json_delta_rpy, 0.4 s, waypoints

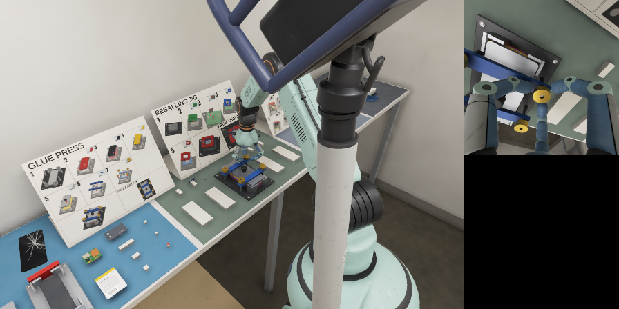R 466 -269 50, 0 0 -100, -18 -98 0, 34, tips 0 -25 132, 22 12 132, -21 13 132. Base. Camera -145 566 839, 51 -62 -59, -78 -63 -1

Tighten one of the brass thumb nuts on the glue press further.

{"arm": {"position": {"x": 1.3, "y": 6.4, "z": 17.6}, "rotation": {"roll": 0.0, "pitch": 0.0, "yaw": 16.6}, "thumb": {"thumb_x": 0.0, "thumb_y": 0.2, "thumb_z": 0.0}, "index": {"index_x": 0.0, "index_y": 0.5, "index_z": 0.1}, "middle": {"middle_x": -0.9, "middle_y": -0.9, "middle_z": 1.0}}}
